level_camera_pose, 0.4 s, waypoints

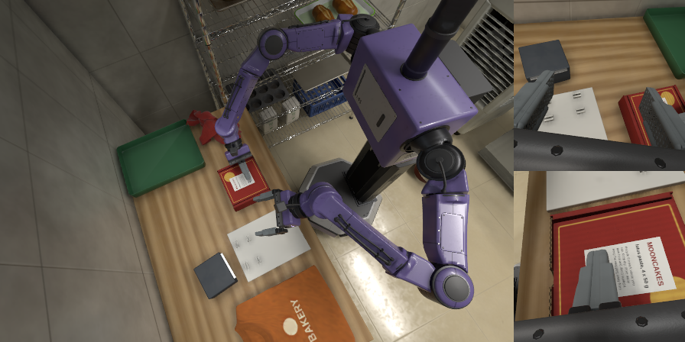R -112 999 397, 32 64 -70, -91 0 -42, 0. L -48 785 181, -82 57 -5, -6 0 100, 94. Base. Camera 1083, -7 92 38, 100 7 0
R472750349532564430409500458000 L488696295418557495494500600094 B500500500

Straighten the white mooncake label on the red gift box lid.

R462729361515568428402500480030 L488696295418558495494501600094 B500500501
